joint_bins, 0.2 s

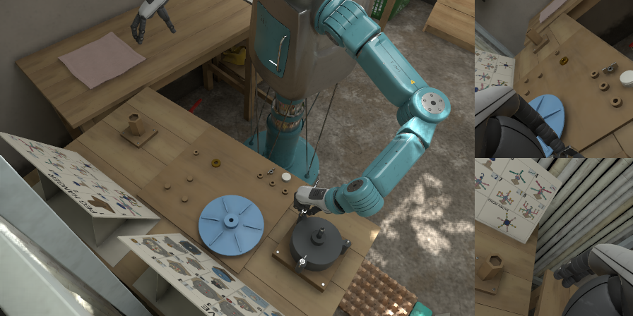R joints 123 44 -110 124 68 -72 84, 476 -158 311, 0 0 -100, 100 0 0, 96, tips 15 -12 123, 21 106 124, 4 106 125. L joints -31 71 31 84 115 -71 -82, 331 533 123, 2 -2 -100, -56 83 -3, 3, tips 17 -34 124, 16 -58 125, 6 -45 62. Torso joints 332. Camera 709 821 973, -28 -51 -81, -88 48 1

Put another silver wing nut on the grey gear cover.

128 128 128 128 128 128 128 255 128 128 128 128 128 128 128 128 128 131 128 123 126 129 130 126 0 128 128 128 128 128 128 128 128 128 128
